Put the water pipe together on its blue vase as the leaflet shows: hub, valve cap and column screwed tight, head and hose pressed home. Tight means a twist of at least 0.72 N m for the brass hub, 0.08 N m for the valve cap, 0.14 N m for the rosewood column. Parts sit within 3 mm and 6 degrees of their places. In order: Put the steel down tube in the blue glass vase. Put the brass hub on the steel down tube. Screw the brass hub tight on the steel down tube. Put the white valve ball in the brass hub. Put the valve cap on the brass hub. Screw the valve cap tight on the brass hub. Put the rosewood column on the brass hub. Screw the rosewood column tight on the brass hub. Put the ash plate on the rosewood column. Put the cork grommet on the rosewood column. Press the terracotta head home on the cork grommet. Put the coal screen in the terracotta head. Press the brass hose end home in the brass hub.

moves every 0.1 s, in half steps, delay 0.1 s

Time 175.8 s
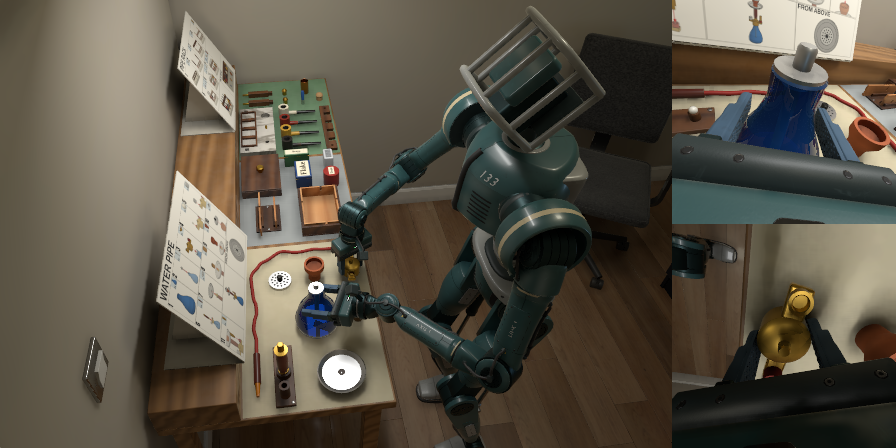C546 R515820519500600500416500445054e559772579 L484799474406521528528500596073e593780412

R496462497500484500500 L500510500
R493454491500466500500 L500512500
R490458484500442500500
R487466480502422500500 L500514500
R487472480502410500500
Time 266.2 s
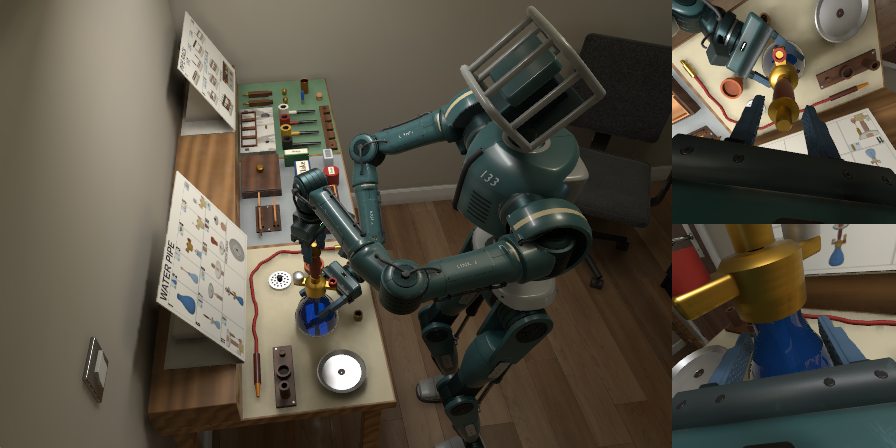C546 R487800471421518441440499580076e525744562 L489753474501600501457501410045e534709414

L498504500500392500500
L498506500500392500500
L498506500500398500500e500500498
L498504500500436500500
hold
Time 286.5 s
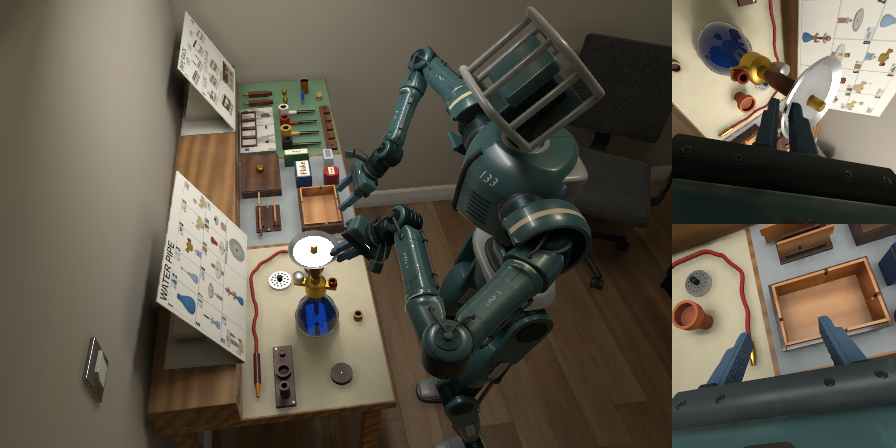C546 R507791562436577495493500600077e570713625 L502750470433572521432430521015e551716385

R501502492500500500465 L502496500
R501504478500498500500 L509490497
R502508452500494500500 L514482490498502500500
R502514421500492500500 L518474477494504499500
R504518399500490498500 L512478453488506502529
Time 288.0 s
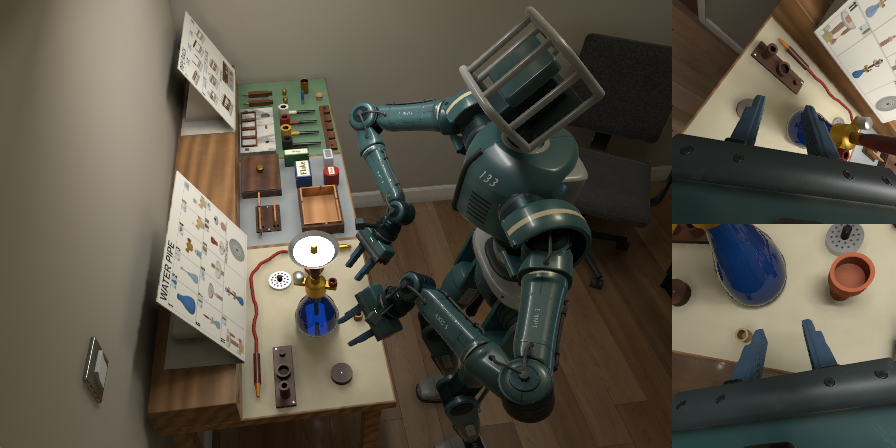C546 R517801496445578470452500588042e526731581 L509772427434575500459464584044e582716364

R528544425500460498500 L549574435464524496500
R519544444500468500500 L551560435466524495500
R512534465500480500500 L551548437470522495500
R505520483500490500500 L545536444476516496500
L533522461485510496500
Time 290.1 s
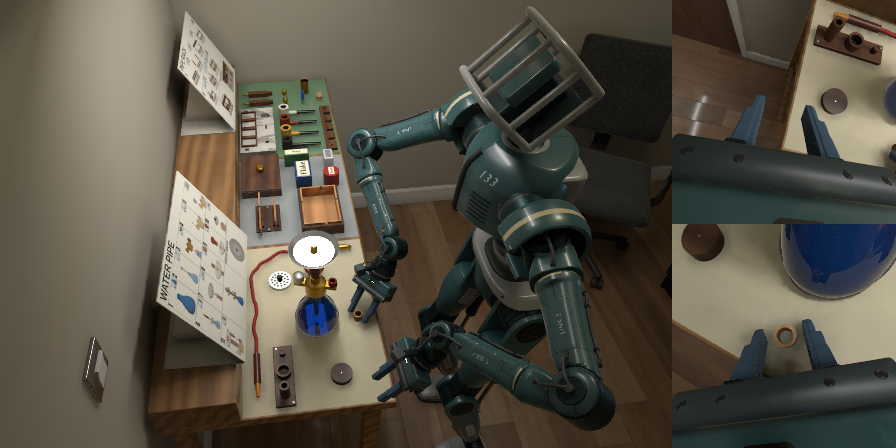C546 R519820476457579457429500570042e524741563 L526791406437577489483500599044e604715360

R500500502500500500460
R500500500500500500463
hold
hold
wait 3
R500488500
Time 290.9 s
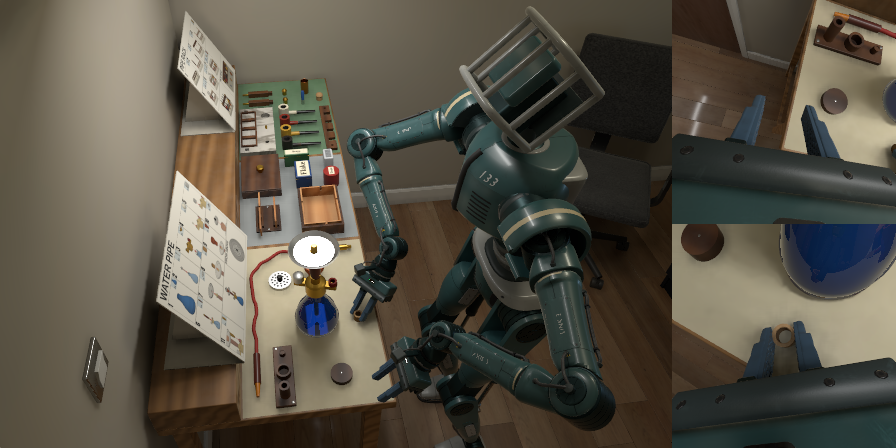C546 R519820476457579457429500571024e524741563 L526791406437577489483500599044e604715360

R500472502
R499444504
R499418504500502500500
R499398506e480432513
R498390510500502500500e482422513
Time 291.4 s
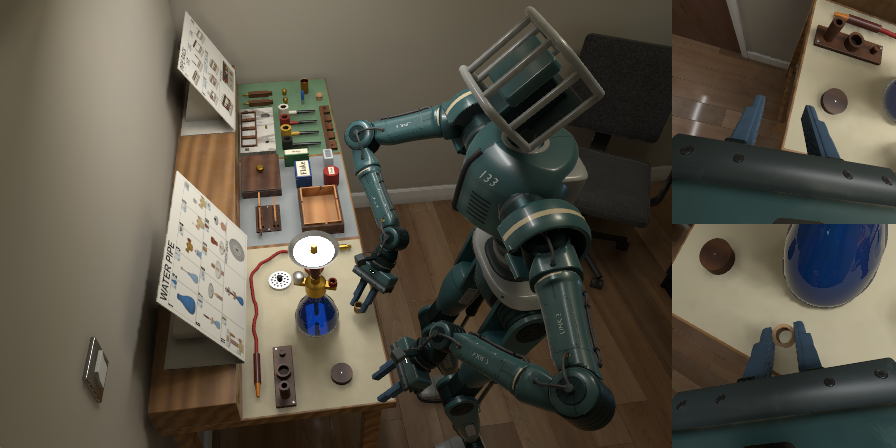C546 R518811476457579457429500571024e522734566 L526791406437577489483500599044e604715360

R498388510500502500500e487424520
R496388510500502500500e493428519
R496390512500502500500e497424520
R496390512500504500500
R496388512500504500500
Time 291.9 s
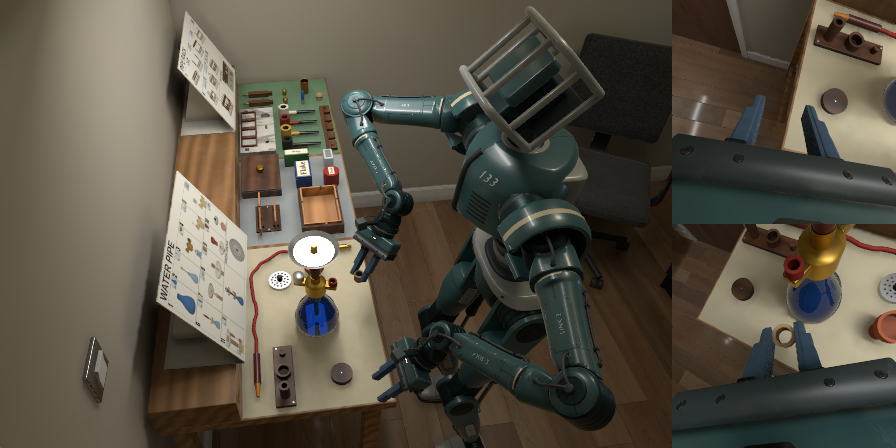C546 R518782479456579457431500572024e519713571 L526791406437577489483500599044e604715360

R494390513500504500500
R488394512500506500500
R478400509500506500500
R462412500500506500500
R444430493500508500500
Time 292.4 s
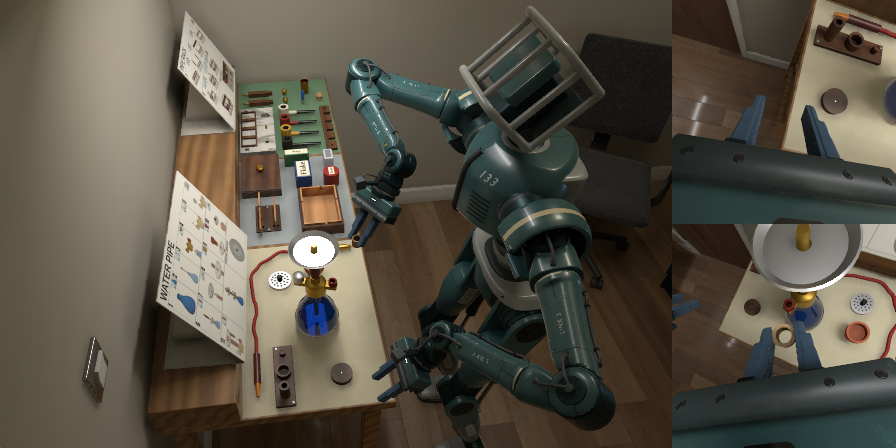C546 R515750483454579460434500575024e522694577 L526791406437577489483500599044e604715360

R430456483500508500500
R423478474500508500500
R439492476
R464500484
R485502494
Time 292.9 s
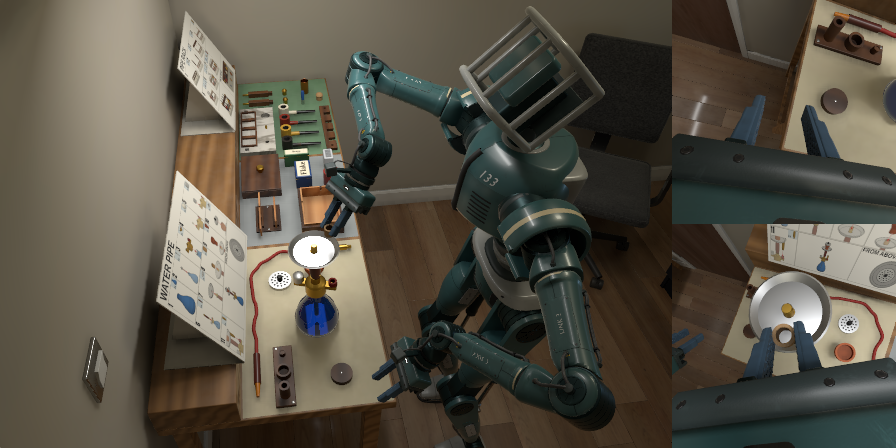C546 R498739478452580463439500579024e521689573 L526791406437577489483500599044e604715360

hold
R500500500
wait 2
R496502497
R492502497
R491504494
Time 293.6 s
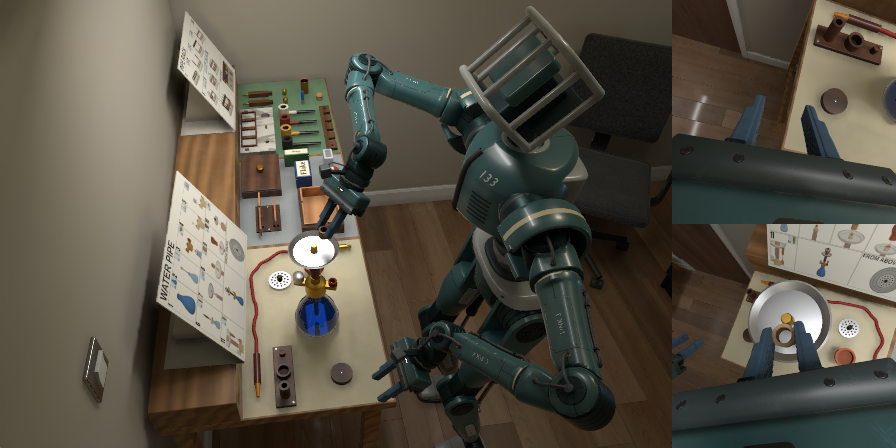C546 R495739477452579463439500579024e521690572 L526791406437577489483500599044e604715360

R489504494
R491504494
R491504494
R491504494
R491504494
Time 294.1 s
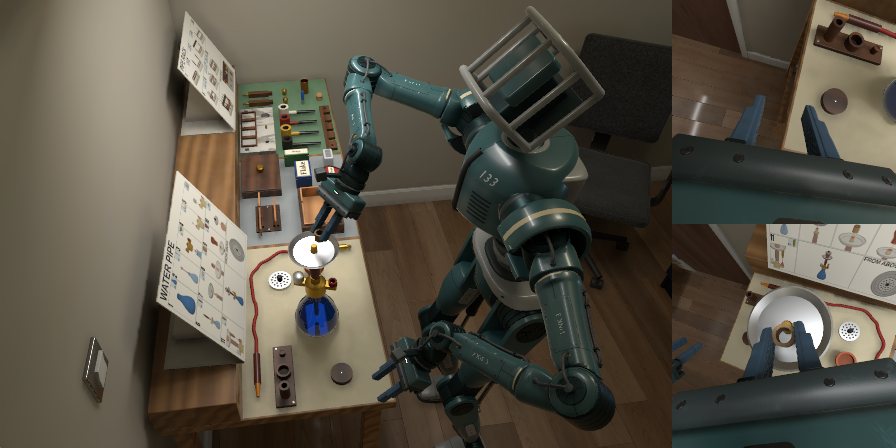C546 R493740476452579463439500579024e520690571 L526791406437577489483500599044e604715360

R491504494
R491504494
R491504494
R493506495
R494508497
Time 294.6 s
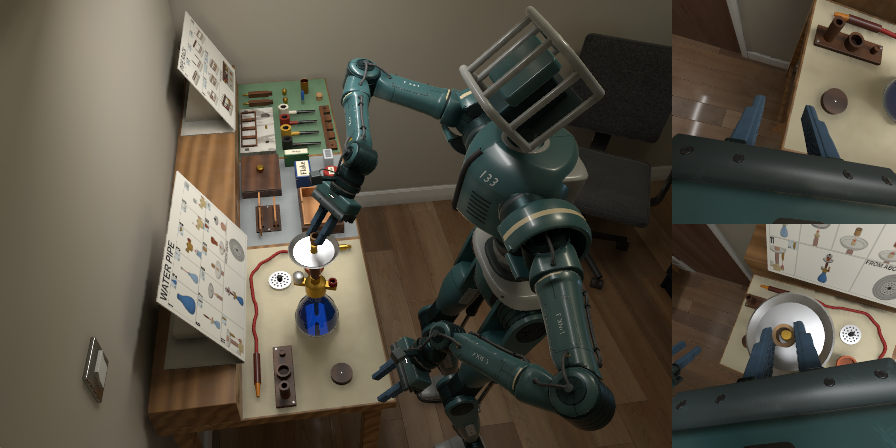C546 R490741474452579463439500579024e520691569 L526791406437577489483500599044e604715360

R498510498
R500510500
R500512500
R500512500
R500512500
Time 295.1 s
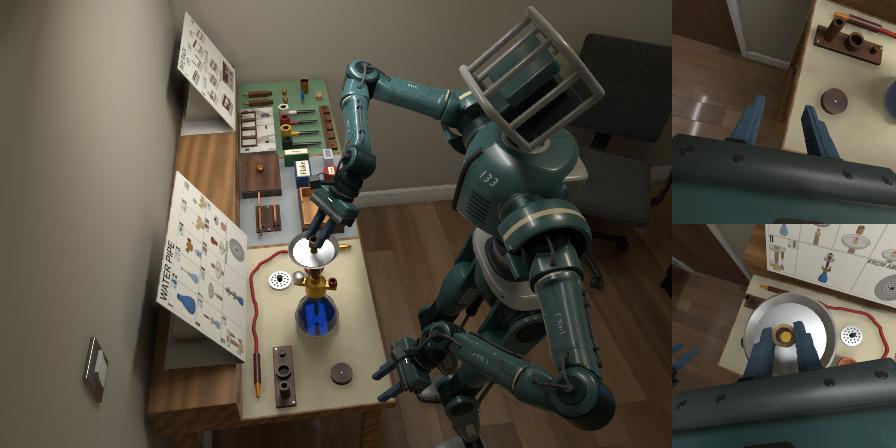C546 R490744473452579463439500579024e519693569 L526791406437577489483500599044e604715360

R500512500
R500512500
R500512500
R500512500
R500512500
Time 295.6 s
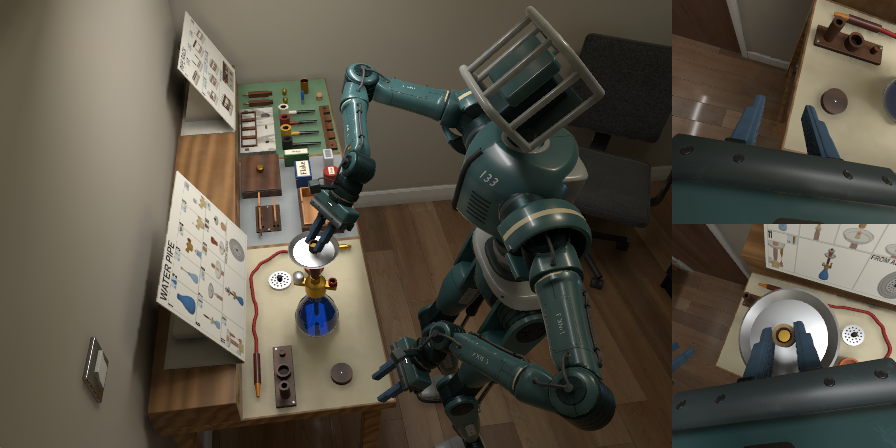C546 R490747473452579463439500579024e519695569 L526791406437577489483500599044e604715360

R500510500
R500508500
hold
R500500500
hold
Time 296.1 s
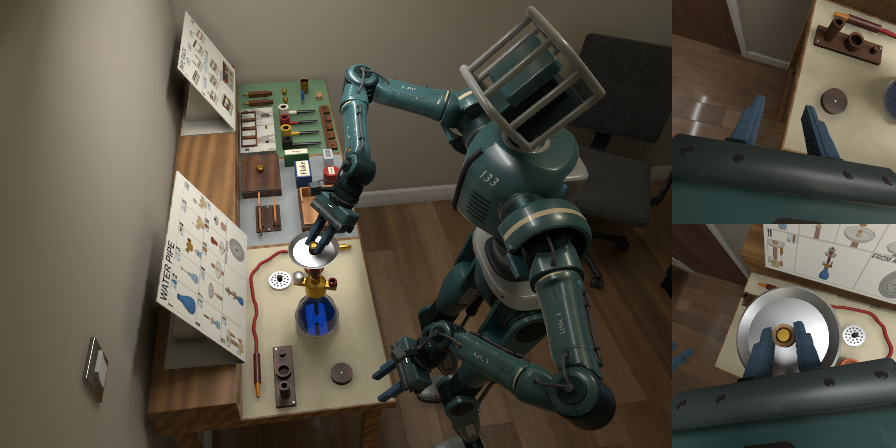C546 R490748473451579463439500579024e519695569 L526791406437577489483500599044e604715360

hold
hold
hold
hold
R500500500500500500513
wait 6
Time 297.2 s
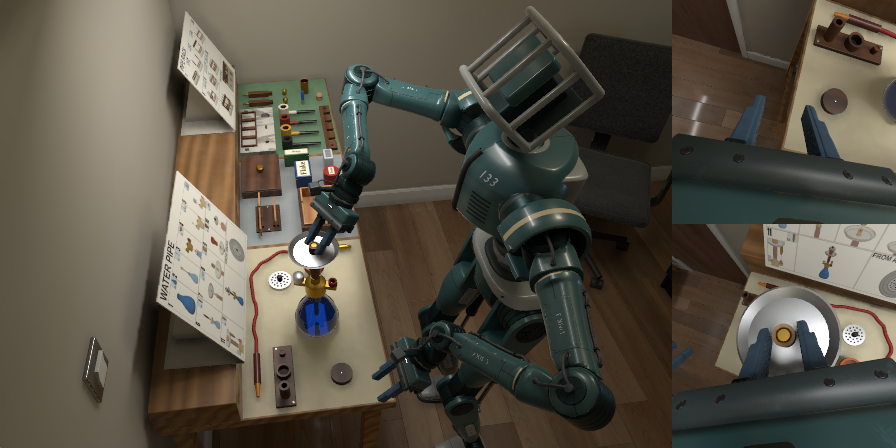C546 R490748473452579463439500579035e519695568 L526791406437577489483500599044e604715360

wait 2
R505492505
R513482510500500500540
R522472526500500500540
R529468545500502500540
R536476568500506500500
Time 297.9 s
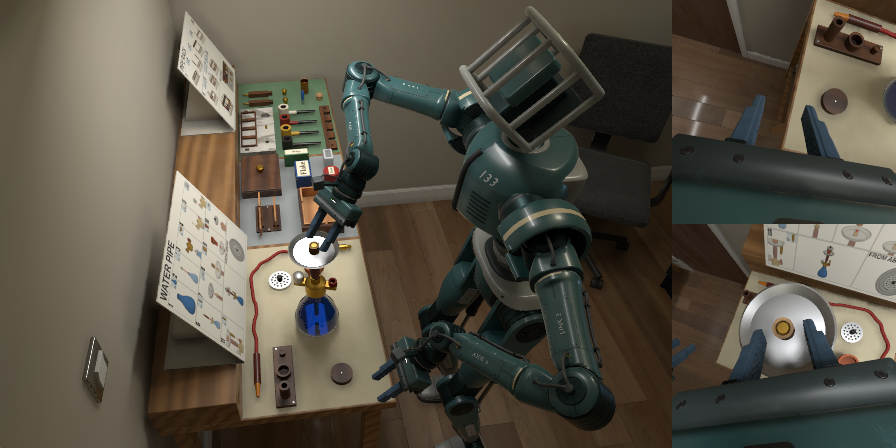C546 R492745476452579463439500579049e520693572 L526791406437577489483500599044e604715360

R535492585500508500500
R531518588500510500500
R523542585500512500500
R511568571500512500500
R501586557500512500500
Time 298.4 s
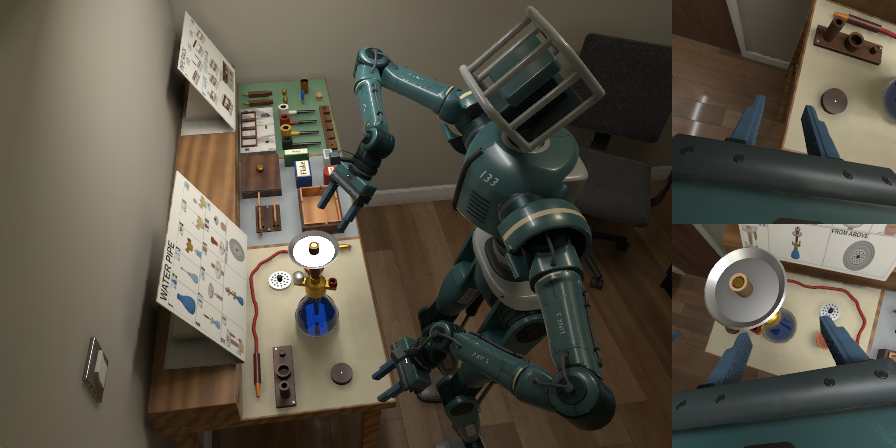C546 R501746497448579466446500584080e528695591 L526791406437577489483500599044e604715360

R493598541500512500500
R487602530500512500500e501550504
R482602521502512500500
R479602515500510500500
R479604515500510500500
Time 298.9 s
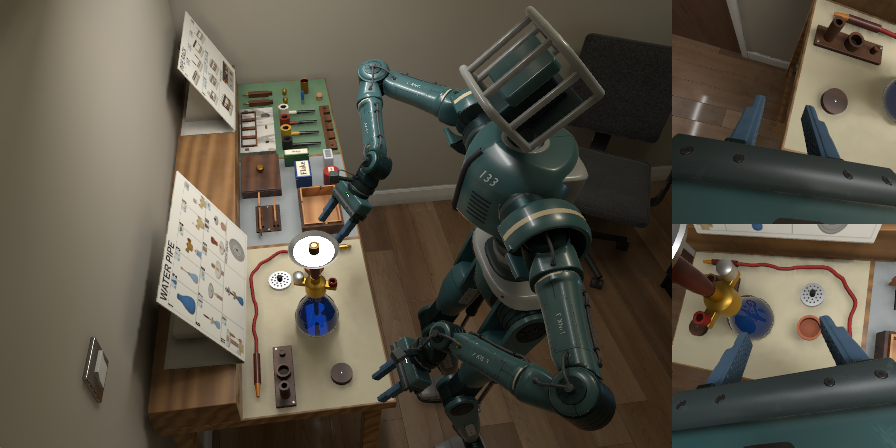C546 R499771508445579472455500589080e530709596 L526791406437577489483500599044e604715360

R479604517500510500500
R479600519500510500500
R480592521500510502500
R487566518500508502500
R494538511500504500500
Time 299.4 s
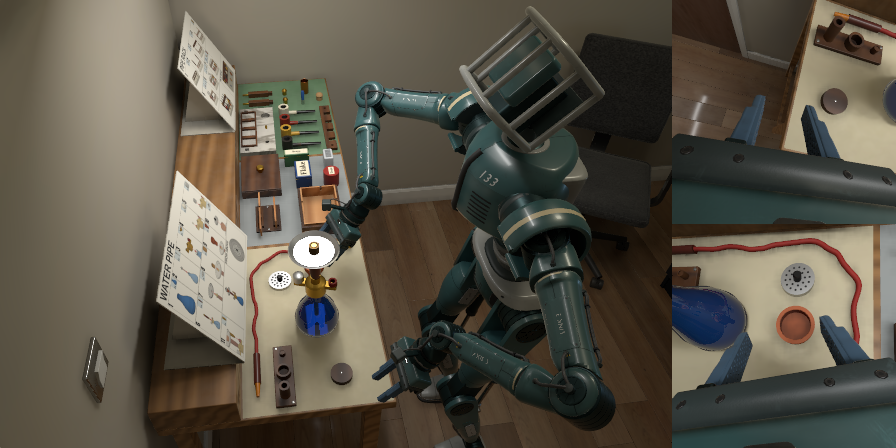C546 R493799513442578478464500593080e530724593 L526791406437577489483500599044e604715360

R497516506
hold
hold
hold
hold
R494514499
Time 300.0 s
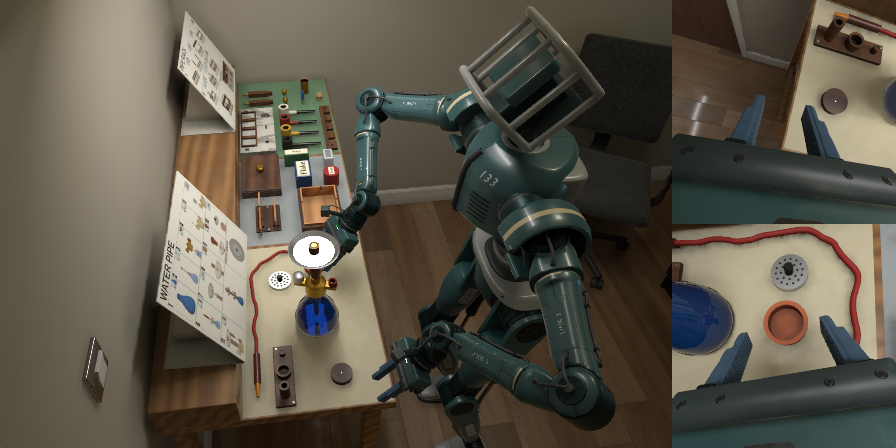C546 R492804514442578478465500594080e531727593 L526791406437577489483500599044e604715360

R486528498
R479538495
R475538492
R481526493
R488514496
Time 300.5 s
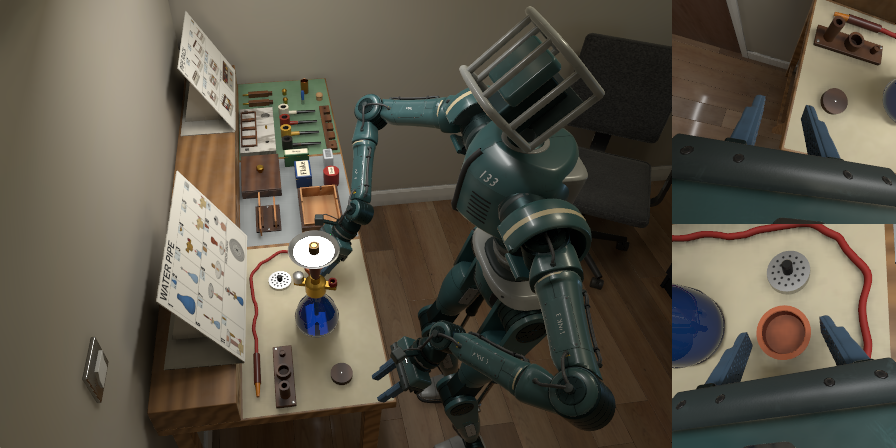C546 R488812513442578479466500594080e530731590 L526791406437577489483500599044e604715360

R496506497
hold
hold
R500500500500502500460
R500500500500502500460
R500500500500500500460
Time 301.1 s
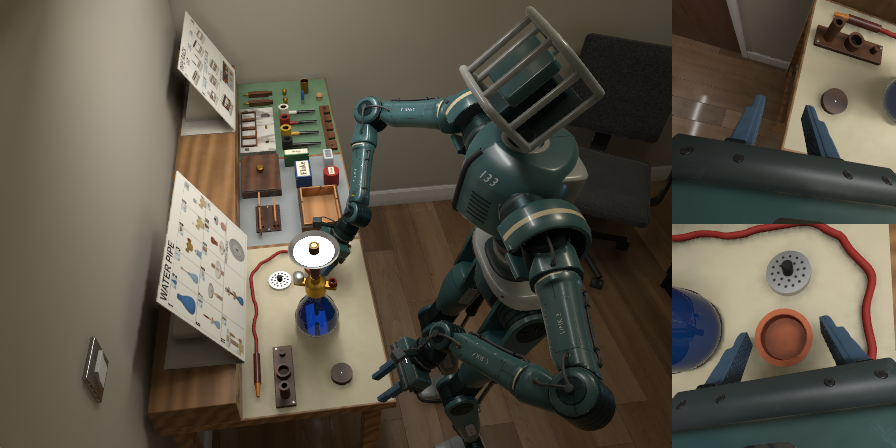C546 R487813513442578479466500594077e530732588 L526791406437577489483500599044e604715360

R500500500500498500460
R500500500500500500460
R500500500500500500490
R500500500500500500490
R500500500500500500490
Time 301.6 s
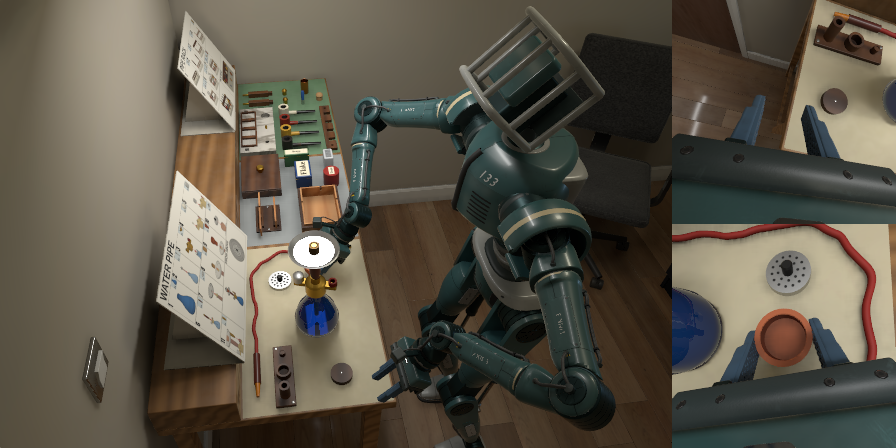C546 R487813513442578479466500594057e529732588 L526791406437577489483500599044e604715360

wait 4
R500488500
R500474498
R504450490500498500500
R511430482500496500500
R519414473500494500500
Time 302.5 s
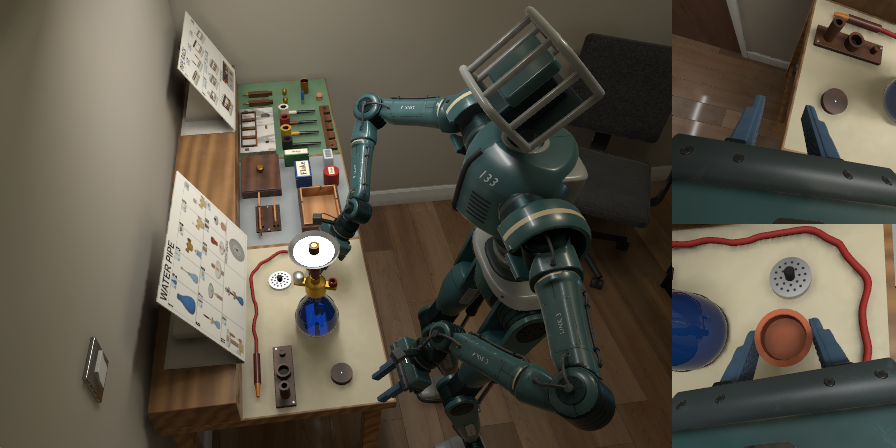C546 R487809512442578479466500594057e529729589 L526791406437577489483500599044e604715360

R525406470500494500500e486448496
R527400472500492500500
R526398478500490500500
R524398488500490500500
R523398494500490500500
